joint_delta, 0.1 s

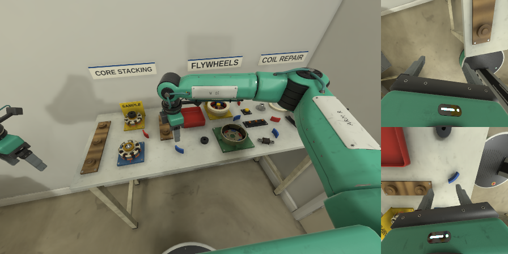R joints 95 19 -94 97 -86 86 -27, 558 -2 887, 0 1 -100, -97 -25 0, 58. L joints 89 84 -83 115 92 -95 13, 462 474 911, 0 0 -100, -32 -95 0, 97. Torso joints 526. Base. Camera 136 -9 1321, 72 -10 -69, -13 -99 0

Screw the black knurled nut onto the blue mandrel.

R500582499539496508427500 B500500500
